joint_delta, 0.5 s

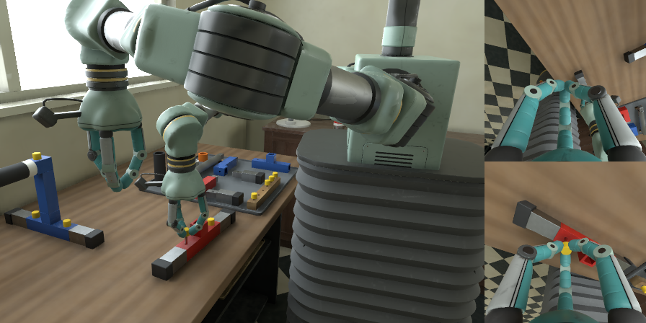R joints 88 -19 -102 65 -115 96 -25, 441 192 871, -1 -3 -100, -19 -98 3, 10, tips 0 -12 145, 12 7 145, -11 7 146. L joints 118 62 -107 98 -116 118 -13, 467 392 1061, 0 -1 -100, 99 -14 0, 0, tips 0 6 146, 7 -5 146, -7 -5 146. Torso joints 352. Base. Camera 132 866 1280, 24 -92 -32, -96 -26 2

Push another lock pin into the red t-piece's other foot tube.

R471495488483487483501522t500529480i464479467m535479467 L500499500498500500498500t500498498i496503498m504503498 B500500500
